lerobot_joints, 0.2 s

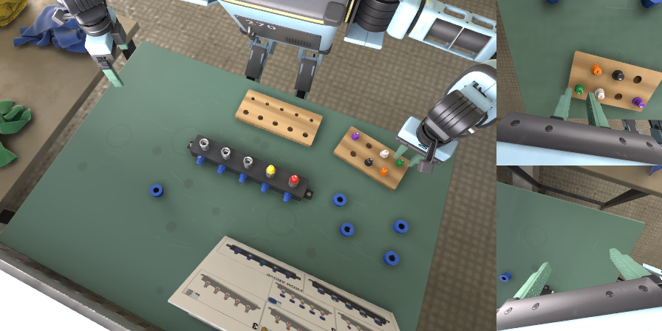R joints 156 68 -98 117 -69 104 -60, 421 -335 991, 0 0 -100, -93 -37 0, 110. L joints 131 84 -84 120 97 -101 19, 406 427 902, 0 1 -100, -30 -95 -1, 28. Torso joints 304. Base. Camera 819 156 1628, -34 -13 -93, -32 95 -1
{"right_j1.pos": 155.9, "right_j2.pos": 67.6, "right_j3.pos": -98.1, "right_j4.pos": 117.2, "right_j5.pos": -68.9, "right_j6.pos": 103.5, "right_j7.pos": -60.2, "right_grip.pos": 100, "left_j1.pos": 130.7, "left_j2.pos": 84.0, "left_j3.pos": -84.2, "left_j4.pos": 119.6, "left_j5.pos": 96.5, "left_j6.pos": -100.8, "left_j7.pos": 18.5, "left_grip.pos": 25, "t1.pos": 303.8, "forward.pos": 0.0, "left.pos": 0.0, "turn_left.pos": 0.0}

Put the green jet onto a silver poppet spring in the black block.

{"right_j1.pos": 155.9, "right_j2.pos": 67.7, "right_j3.pos": -98.1, "right_j4.pos": 117.2, "right_j5.pos": -68.9, "right_j6.pos": 103.5, "right_j7.pos": -60.2, "right_grip.pos": 100, "left_j1.pos": 128.8, "left_j2.pos": 83.9, "left_j3.pos": -85.1, "left_j4.pos": 119.7, "left_j5.pos": 95.3, "left_j6.pos": -98.8, "left_j7.pos": 17.9, "left_grip.pos": 25, "t1.pos": 303.8, "forward.pos": 0.0, "left.pos": 0.0, "turn_left.pos": 0.0}
